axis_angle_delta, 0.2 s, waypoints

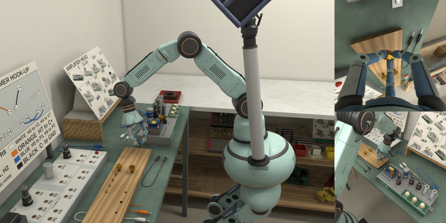R 417 221 926, -31 22 -92, -77 50 39, 13, tips 0 -16 146, 12 7 145, -12 7 145. Base. Camera -87 1375 1668, 27 -86 -42, -96 -29 -1

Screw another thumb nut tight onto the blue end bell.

position: -0.4 0.4 0.5; rotation: -0.18 -0.97 0.15 6.5; gripper: 0.1; thumb: 0.0 0.8 -0.4; index: -0.3 -0.5 -0.2; middle: 0.1 -0.3 -0.1
base: 0.0 0.0 0.0
